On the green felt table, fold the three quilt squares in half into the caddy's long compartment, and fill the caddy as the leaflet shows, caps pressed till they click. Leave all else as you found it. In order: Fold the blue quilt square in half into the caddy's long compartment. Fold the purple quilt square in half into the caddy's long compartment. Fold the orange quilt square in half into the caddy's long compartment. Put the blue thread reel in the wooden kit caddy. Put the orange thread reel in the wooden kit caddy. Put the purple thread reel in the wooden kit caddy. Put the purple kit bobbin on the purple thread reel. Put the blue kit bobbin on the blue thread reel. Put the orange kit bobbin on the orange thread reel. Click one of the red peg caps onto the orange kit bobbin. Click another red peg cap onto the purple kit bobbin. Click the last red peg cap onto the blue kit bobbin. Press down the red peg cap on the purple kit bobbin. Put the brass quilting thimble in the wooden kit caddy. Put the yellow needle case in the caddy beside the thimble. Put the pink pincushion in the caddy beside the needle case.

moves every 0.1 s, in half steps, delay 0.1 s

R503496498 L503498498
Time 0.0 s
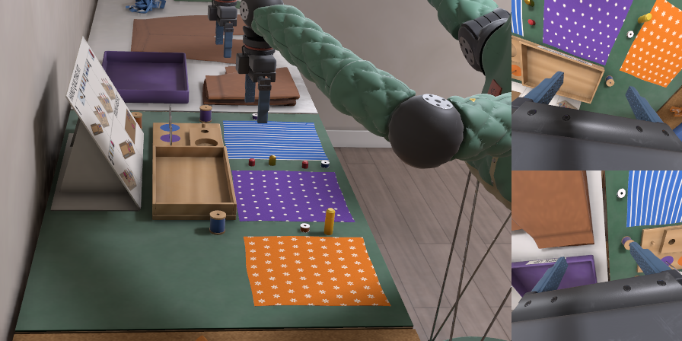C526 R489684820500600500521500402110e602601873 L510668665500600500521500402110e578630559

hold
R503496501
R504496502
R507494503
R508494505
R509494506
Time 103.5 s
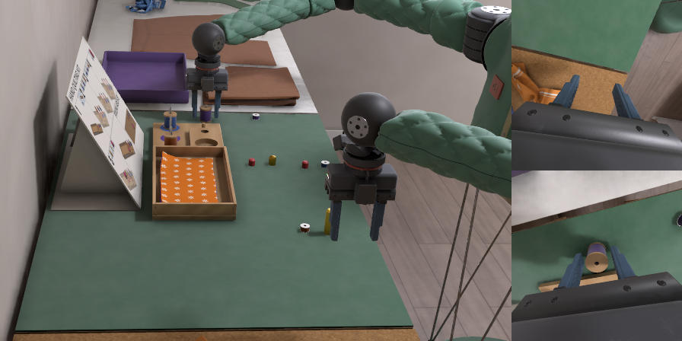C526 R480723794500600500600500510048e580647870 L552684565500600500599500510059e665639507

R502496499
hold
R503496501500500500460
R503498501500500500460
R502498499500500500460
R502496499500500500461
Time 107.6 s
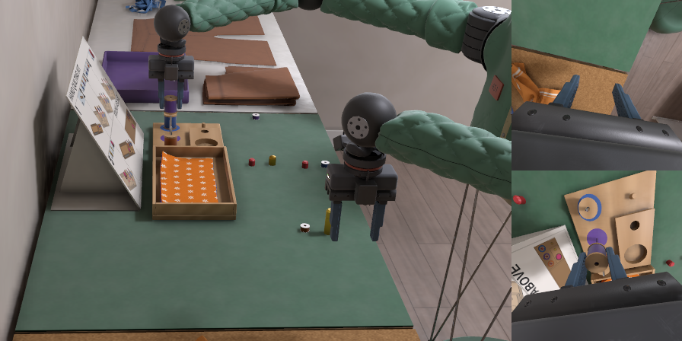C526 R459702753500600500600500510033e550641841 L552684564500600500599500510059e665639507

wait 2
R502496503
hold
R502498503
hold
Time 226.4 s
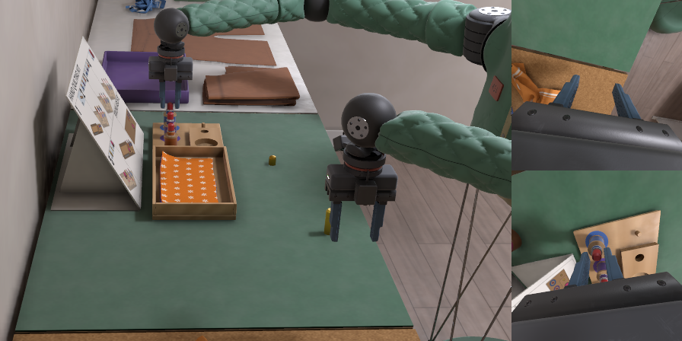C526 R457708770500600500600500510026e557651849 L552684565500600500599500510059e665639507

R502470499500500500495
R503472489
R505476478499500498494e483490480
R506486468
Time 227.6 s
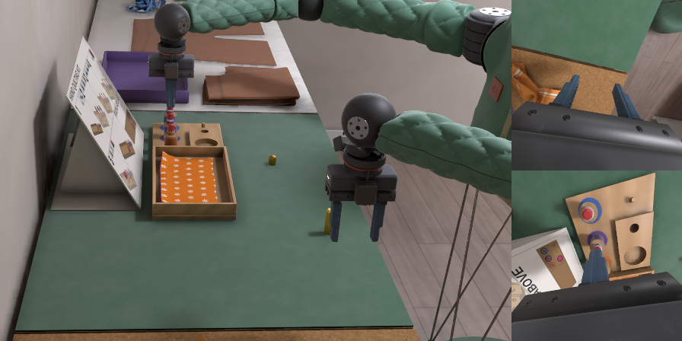C526 R459702753500600500600500510000e550649841 L553684564500600500599500510059e665639507

R502508499
hold
hold
hold
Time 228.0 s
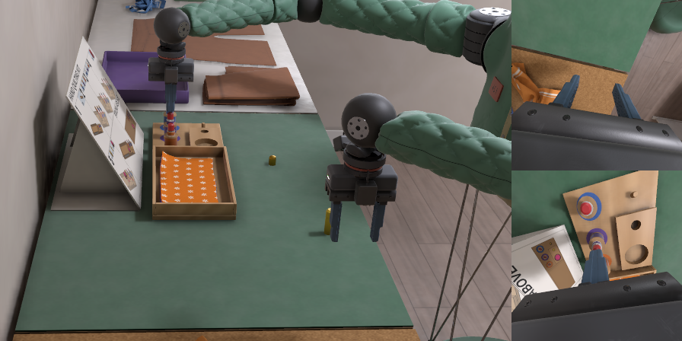C526 R459704752500600500600500510000e550650841 L553684564500600500599500510059e665639507

R504498502
R504500502
R502502503
R501502502
R501502502
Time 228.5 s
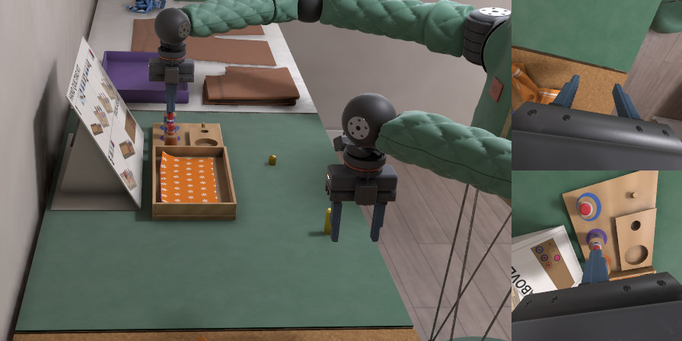C526 R459704752500600500600500510000e550650841 L553684564500600500599500510059e665639507

R503502501
R503502501
R501502502
R501502502
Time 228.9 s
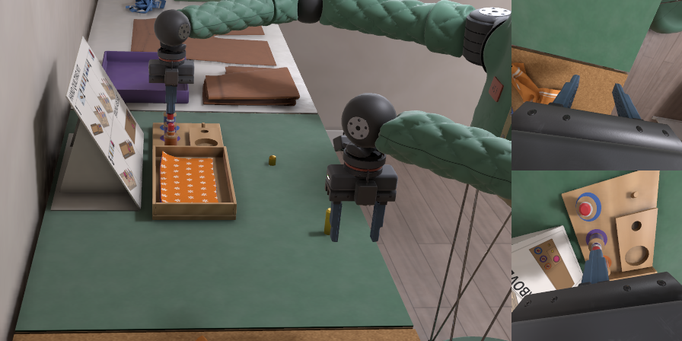C526 R459705752500600500600500510000e550651841 L553684564500600500599500510059e665639507

R501504502
hold
R501498502
hold
hold
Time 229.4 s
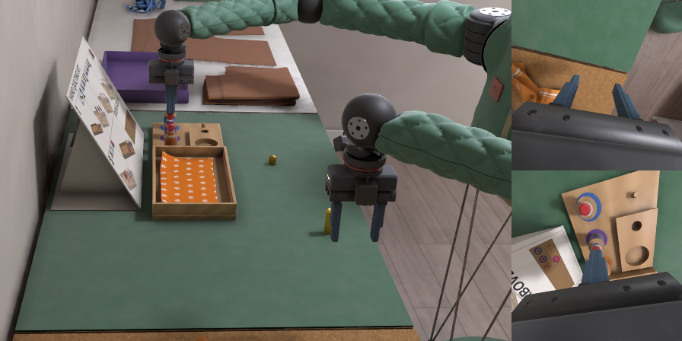C526 R459705752500600500600500510000e550651841 L552684564500600500599500510059e665639507

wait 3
R501502502
R501506502
R502512503
R502518503
R502524503502500499500
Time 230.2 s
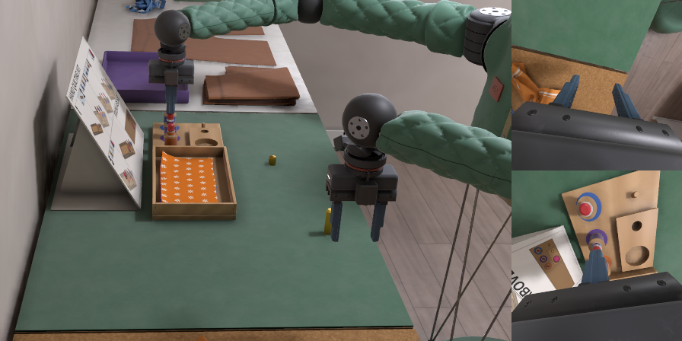C526 R459705752500600500600500510000e550651841 L553684564500600500599500510059e665639507

R501530502
R501536502
R502540503
R502542503
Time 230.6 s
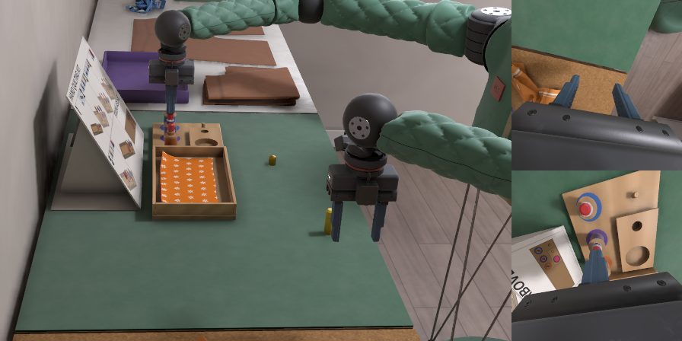C526 R459705752499600500600501510000e550651840 L553684564500600500599500510059e665639507

hold
hold
R502544503
hold
R502542503
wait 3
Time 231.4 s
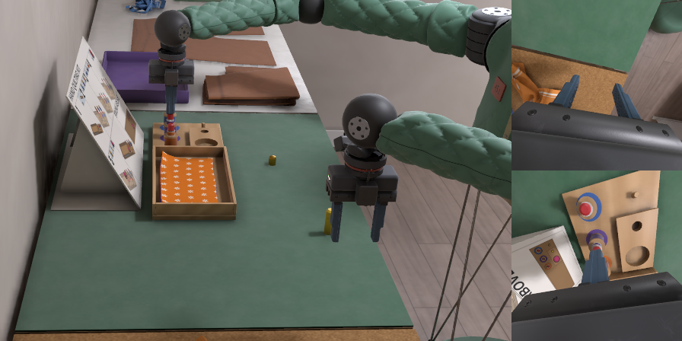C526 R459705752500600500600500510000e550652840 L553684564500600500599500510059e664639507

R502540503
hold
hold
hold
R502542503
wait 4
R502532503
R502522503
R504512502
R504502502
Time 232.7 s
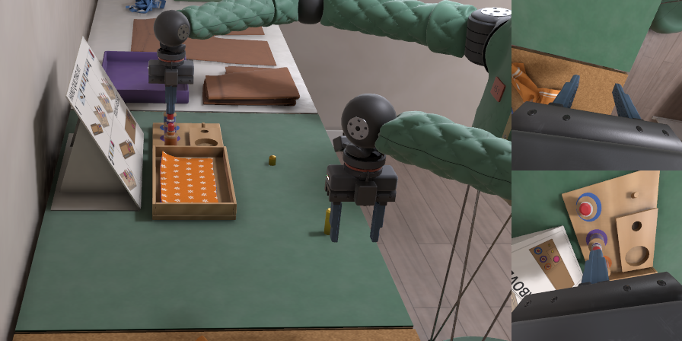C526 R459705752500600500600500510000e550652840 L552684564500600500599500510059e664639507

R504494502
R504488502498500501526
hold
R503492501
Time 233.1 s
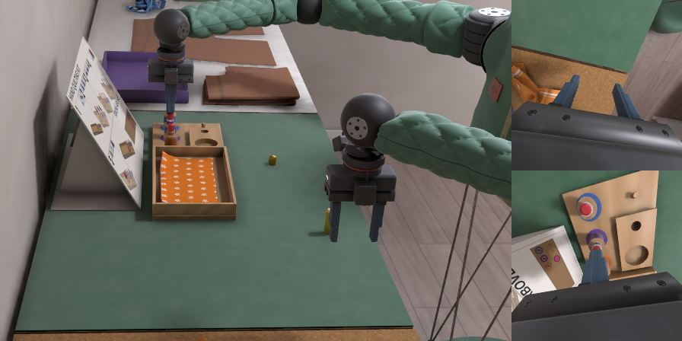C526 R459704752500600500600500510003e550651841 L552684564500600500599500510059e665639507

hold
hold
hold
hold
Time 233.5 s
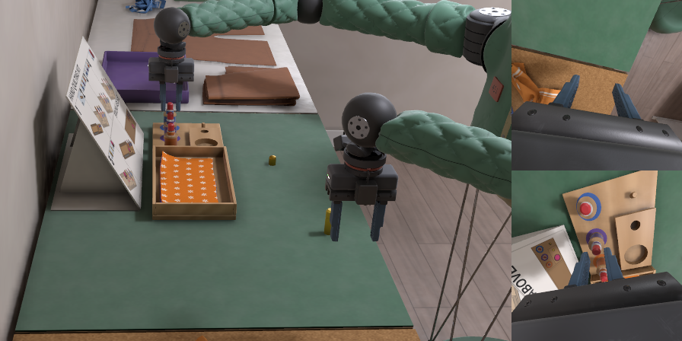C526 R459704752500600500600500510026e550651841 L553684564500600500599500510059e665639507

hold
R502500503
hold
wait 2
R501506502
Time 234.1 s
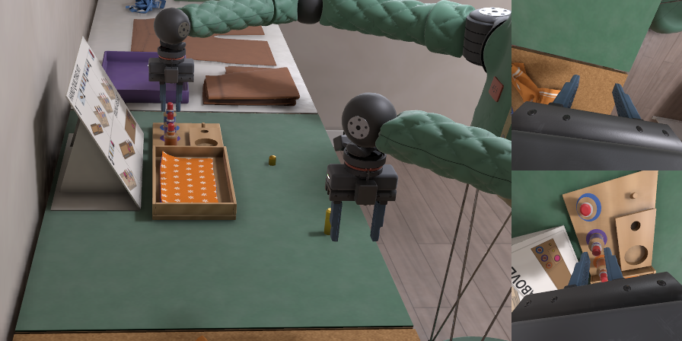C526 R459704753500600500600500510026e550651841 L553684564500600500599500510059e665639507

R502512499501500502500
R502514499
R501514502
R502512503
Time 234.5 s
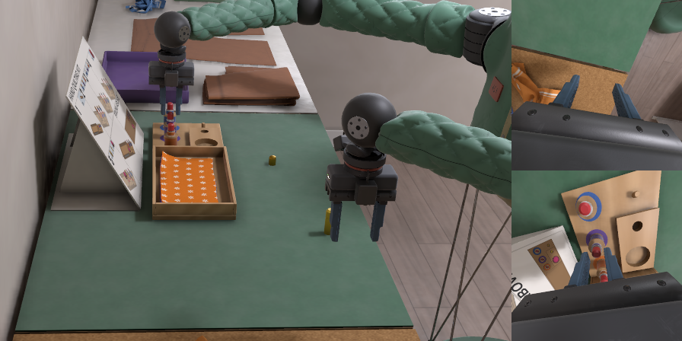C526 R459706752500600500600500510026e550652841 L553684564500600500599500510059e665639507

R501510502
R501506502
hold
hold
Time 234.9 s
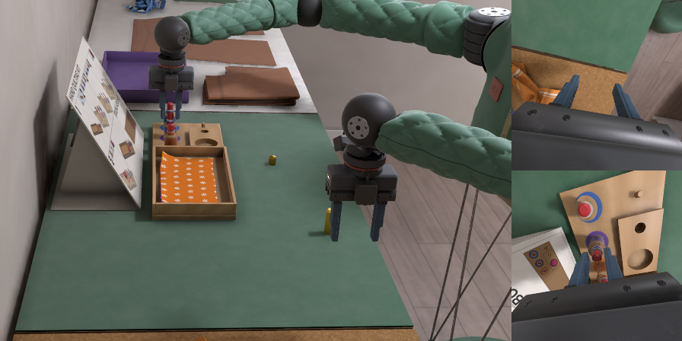C526 R459709752500600500600500510026e550653841 L553684564500600500599500510059e665639507

R503498501500500500474
hold
hold
hold
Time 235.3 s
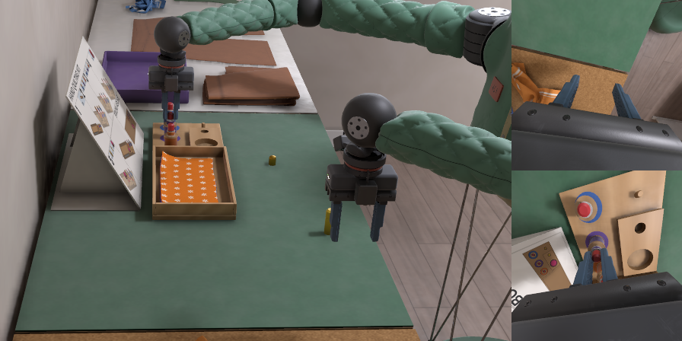C526 R459709752500600500600500510015e550653841 L553684564500600500599500510059e665639507

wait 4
R501496502
hold
R501494502
hold
hold
R501492502
hold
hold
hold
R503496501
hold
hold
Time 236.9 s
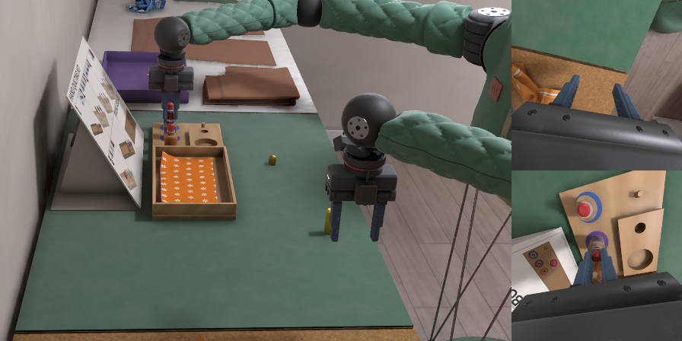C526 R459709752500600500600500510015e550653841 L553684565500600500599500510059e665639507

hold
R503496501500500500517
hold
hold
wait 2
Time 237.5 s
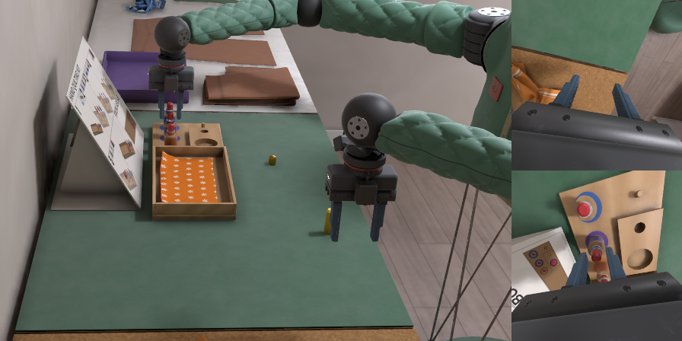C526 R459709752500600500600500510032e550653841 L553684565500600500599500510059e665639507

hold
R501486502
R502472503
R504458502
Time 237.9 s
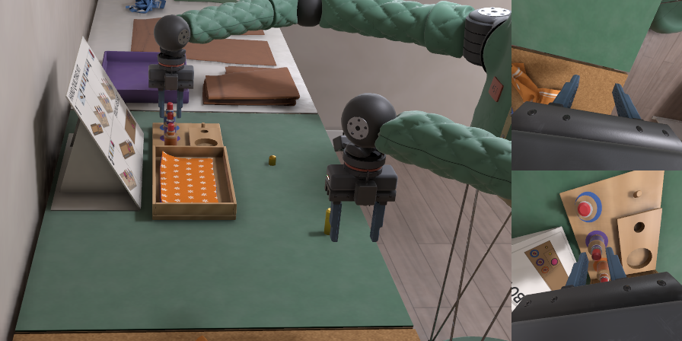C526 R459707752500600500600500510032e550653841 L552684565500600500599500510059e665639507

R509452499499500498500
R531462490
R557478481
R572492476e510500513
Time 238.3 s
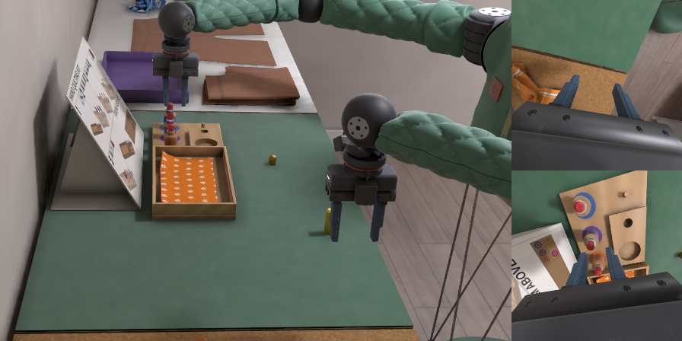C526 R463699751500600500600500510032e551650842 L552684564500600500599500510059e665639507

R576498474e510502513
R574502475e509506511
R574504475e505508508
R575502473e506504506
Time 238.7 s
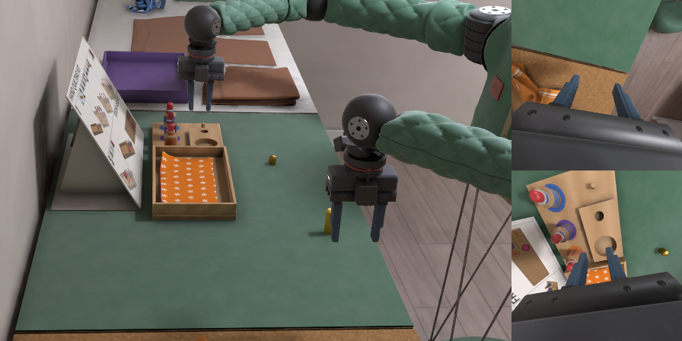C526 R479699745500600500600500510032e555650846 L553684564500600500599500510059e665638507

R576502474e503508505
R576498474e504502502
R577506476e501510502
R577500473e500502500
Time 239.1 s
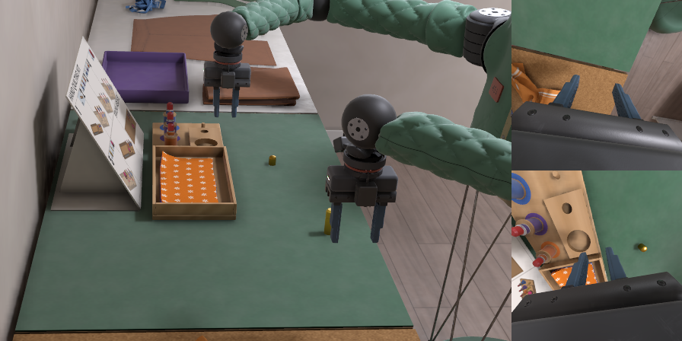C526 R496700739500600500600500510032e557651849 L553684564500600500599500510059e665639507

R576506474
R573500474
R576506474
R572508476
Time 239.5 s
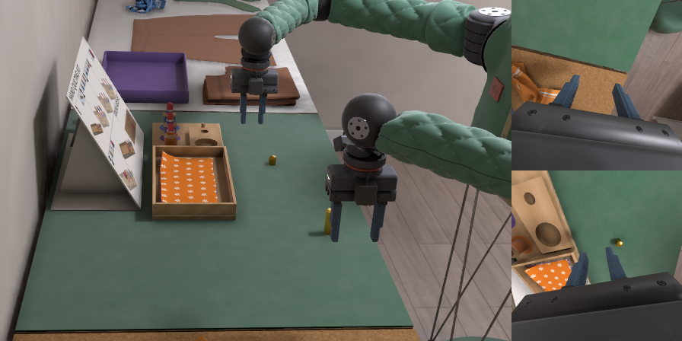C526 R512702732500600500600500510032e558651850 L553684564500600500599500510059e665639507

R567516479
R544532487
R520546495e495520492
R506548499e496518493
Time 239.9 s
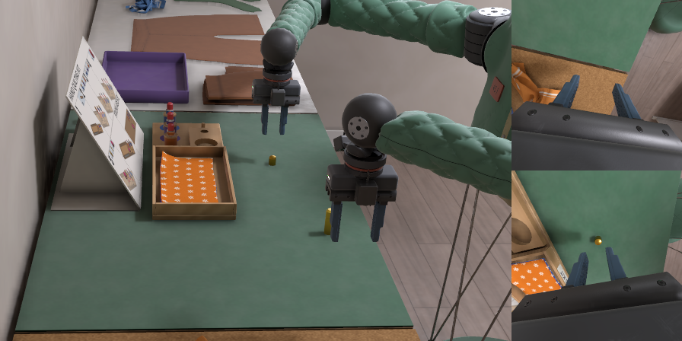C526 R524707728500600500600500510032e558654850 L553684564500600500599500510059e665639507

R503540501e496518493
R501528502e496516493
R502518503e497510495
hold
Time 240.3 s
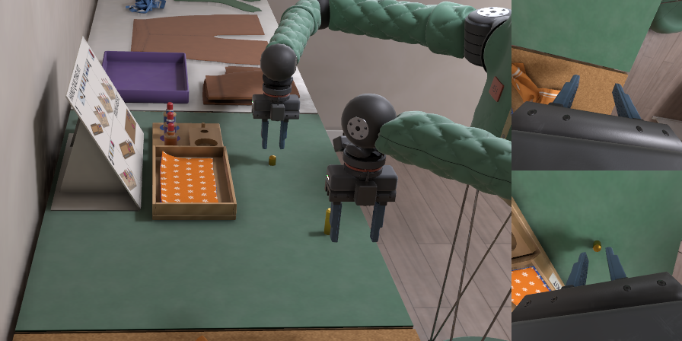C526 R524716728501600500600499510032e558657849 L552684564500600500599500510059e665639507

hold
R501498502
hold
R501500502
R501502502
R503506501499500503500
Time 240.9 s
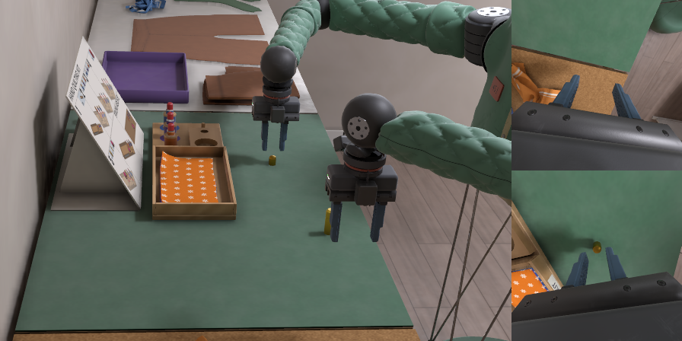C526 R524717728501600500600499510032e558657850 L553684564500600500599500510059e665639507

R503510501
R501510502
R501508502
R501508502
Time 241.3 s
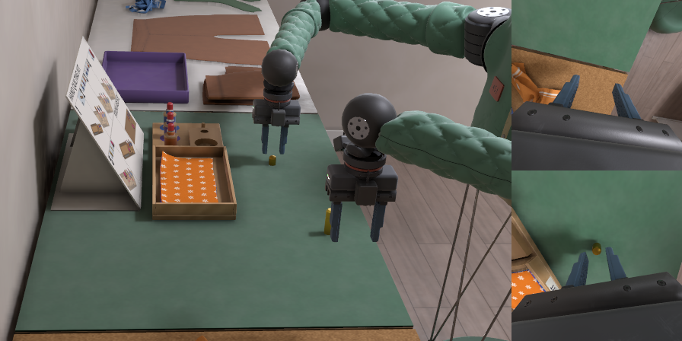C526 R524719728499600500600501510032e558658850 L553684564500600500599500510059e665639507

R501508502
R501508502
R501508502
R501510502
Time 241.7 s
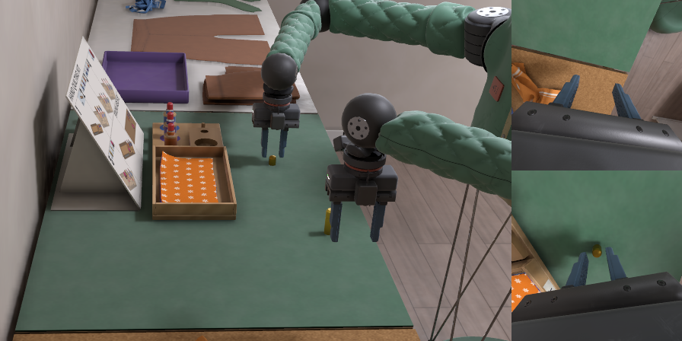C526 R524721728499600500600501510032e558659849 L553684564500600500599500510059e665639507

R501510502
R501510502
R503508501
R503508501
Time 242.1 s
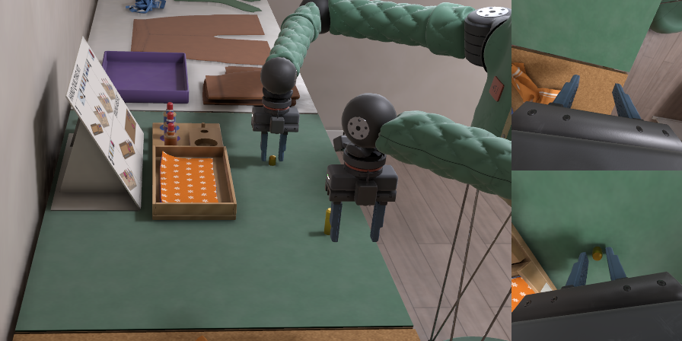C526 R524724728499600500600501510032e558661849 L553684564500600500599500510059e665639507

R501506502
hold
hold
hold
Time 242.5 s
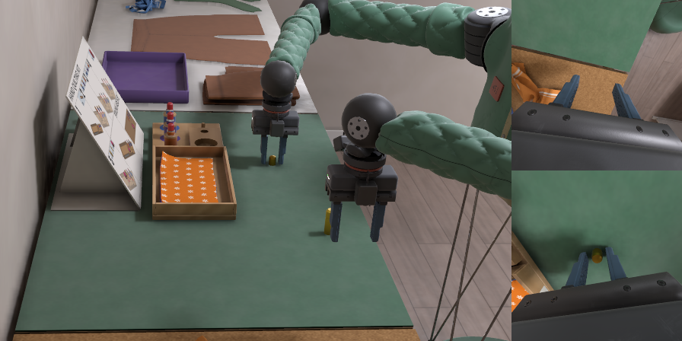C526 R524725728499600500600501510032e558661849 L553684564500600500599500510059e665639507

hold
R502498503500500500494
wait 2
R501498502500500500494
hold
R501498502500500500494
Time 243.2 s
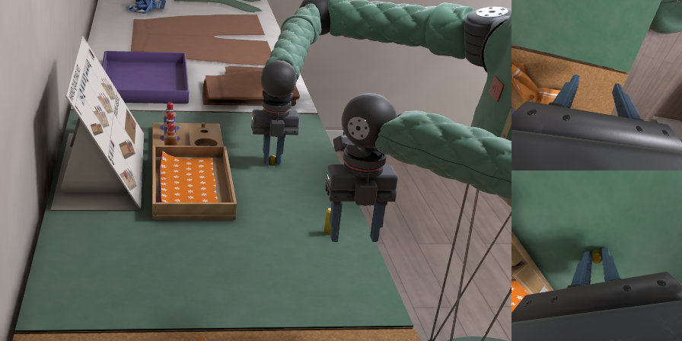C526 R524725728500600500600500510020e558661849 L553684564500600500599500510059e665639507

hold
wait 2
R503498501500500500494
hold
hold
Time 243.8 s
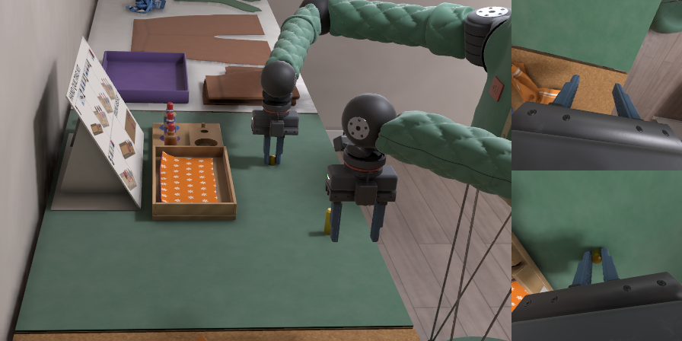C526 R524725728500600500600500510017e558661849 L553684564500600500599500510059e665639507

R501496502
R501488502
R501480502
R502470503
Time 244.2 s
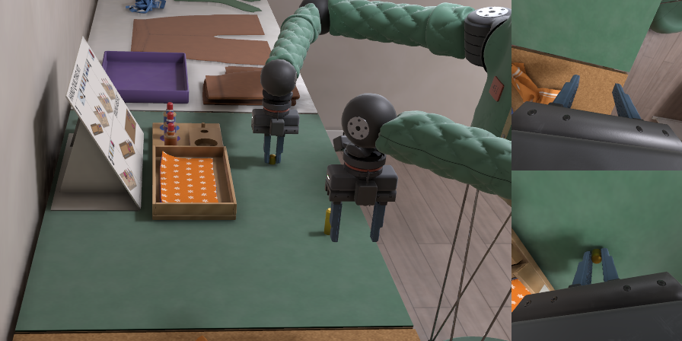C526 R524724728500600500600500510017e558661849 L553684564500600500599500510059e665639507

R502462503
R499452503497500499500
R496444505e496476498
R484444519
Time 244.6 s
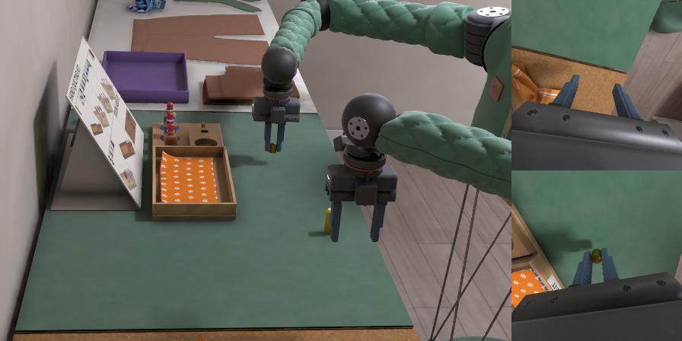C526 R524715728500600499600500510017e558658850 L553684564500600500599500510059e665639507

R470452535
R457472545
R455490549
R450496552
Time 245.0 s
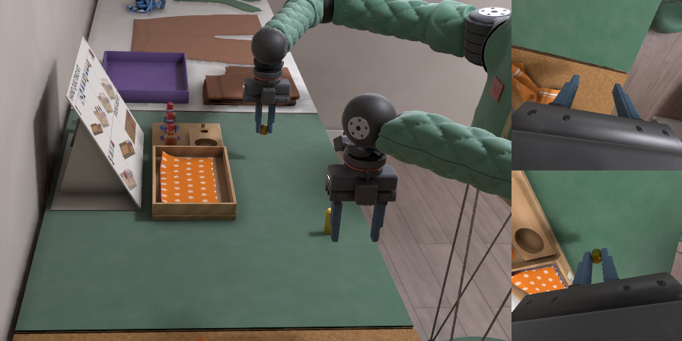C526 R515707737500600499600500510017e562654855 L553684564500600500599500510059e665639507

R450496552
R452496551
R448496553e510496508
R449498550e505492504 Le489498502
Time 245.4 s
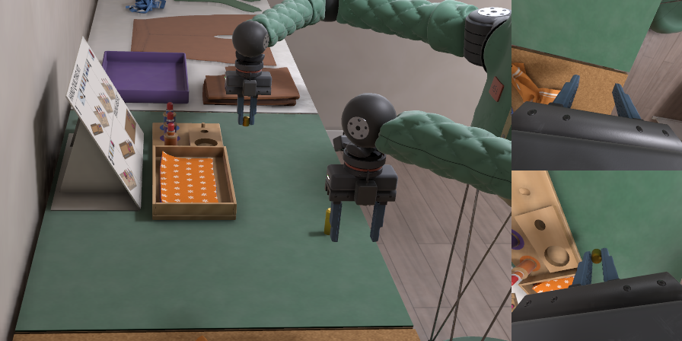C526 R505707746500600499600500510017e566653858 L553684564500600500599500510059e665639507

R450498552
R452498551
R451492549
R452498548
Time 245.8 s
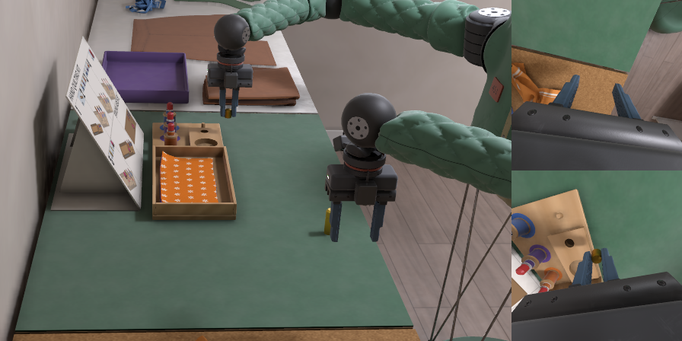C526 R494707758500600499600500510017e568652860 L552684564500600500599500510059e665639507

R452496551
R456496546
R458498542
R467506534
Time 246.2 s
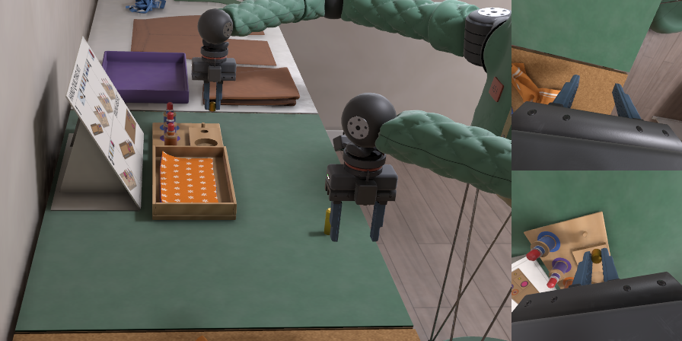C526 R484707768500600499600500510017e570652862 L553684565500600500599500510059e665639507

R476516526
R490524514
R498526504e489502490
R500520500e489502490
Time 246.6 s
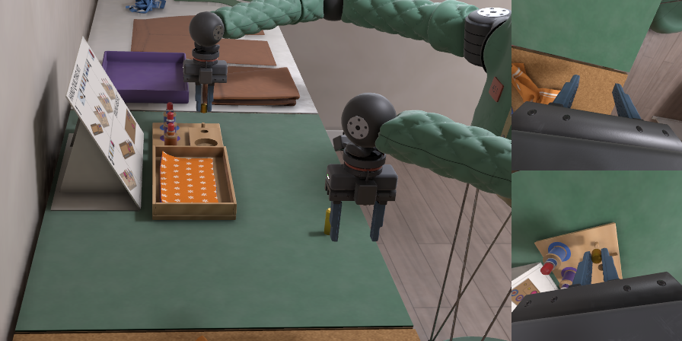C526 R479712773500600499600500510017e570654862 L552684565500600500599500510059e665639507

R502512499
R503506501
R503500501
hold
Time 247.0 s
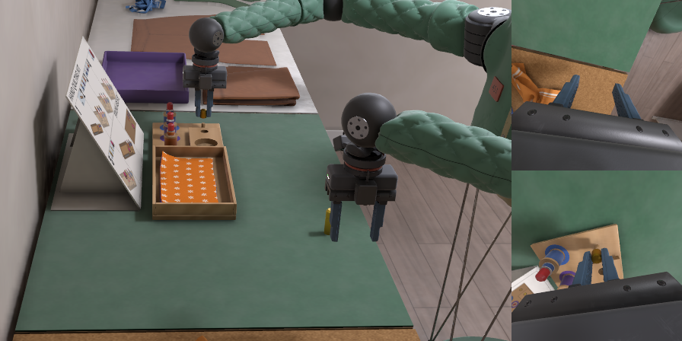C526 R479714772500600499600500510017e570654862 L553684565500600500599500510059e665638507

hold
hold
hold
R502496499
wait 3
R503498501
R503500501503500501500
R503502501
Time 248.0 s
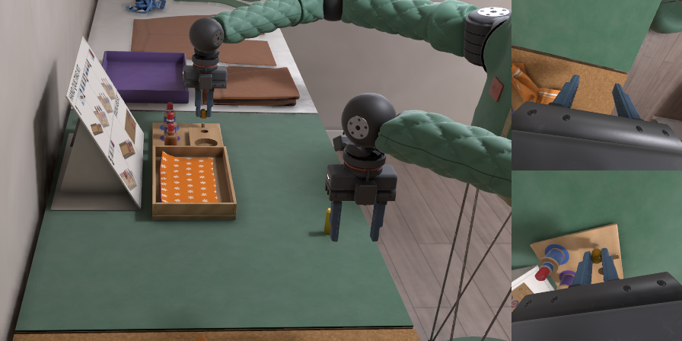C526 R479714772500600499600500510017e570654861 L553684565500600500599500510059e665638507

R502504499
R503504501
R503504501
R503504501
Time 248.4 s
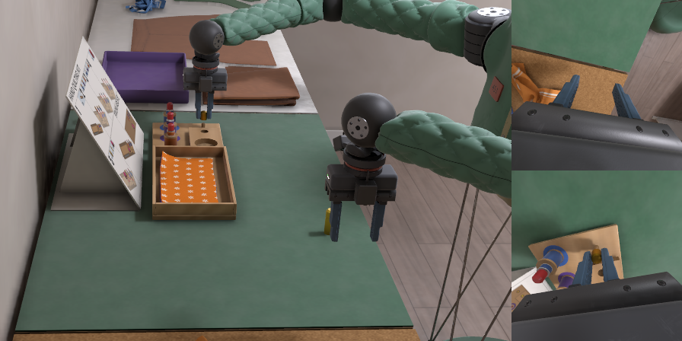C526 R479716772500600500600500510017e569654861 L552684565500600500599500510059e665638507

R501504502
R501504502
R502504499
R502506499
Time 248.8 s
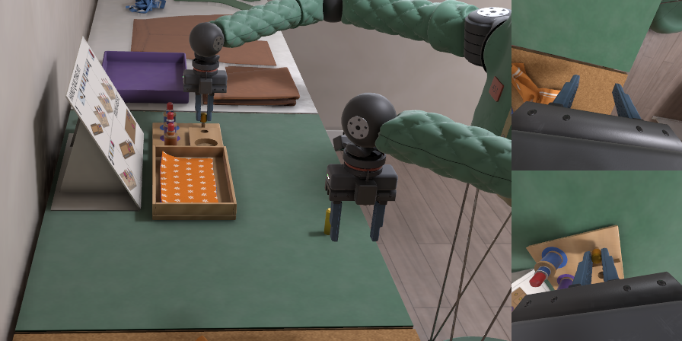C526 R479717772500600500600500510017e570655861 L553684565500600500599500510059e665638507

R501504502
R501504502
R503504501
R502506499
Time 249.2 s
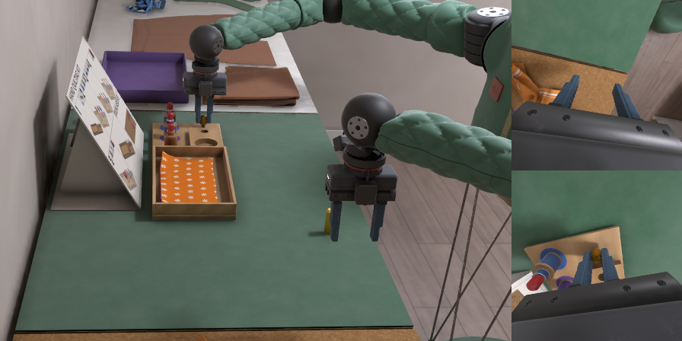C526 R479719772500600500600500510017e569655861 L553684565500600500599500510059e665638507

R502506499
R503506501
R503504501
R501504502
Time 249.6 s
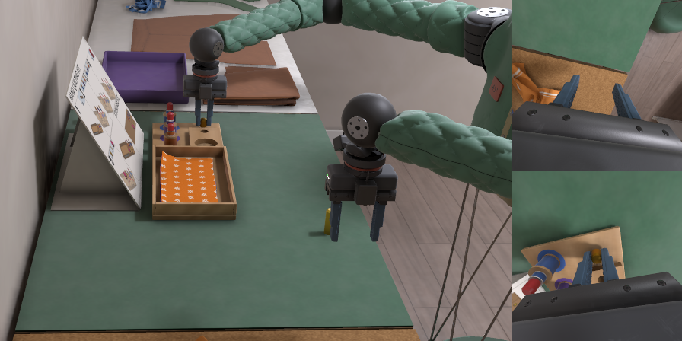C526 R479721772500600500600500510017e569656861 L552684565500600500599500510059e665638507

R501504502
R503504501
R502504499
R502504499
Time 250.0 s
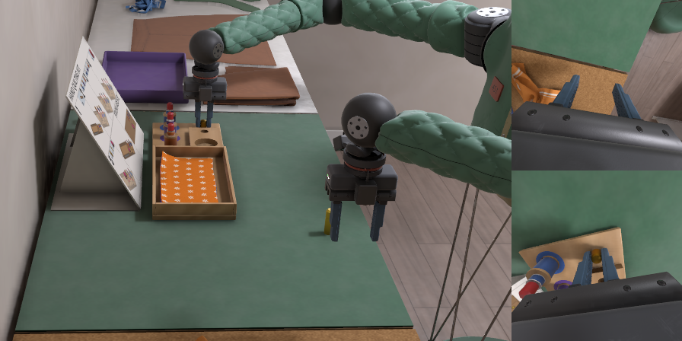C526 R479722772500600500600500510017e569656861 L553684565500600500599500510059e665638507

R503498501
hold
hold
hold
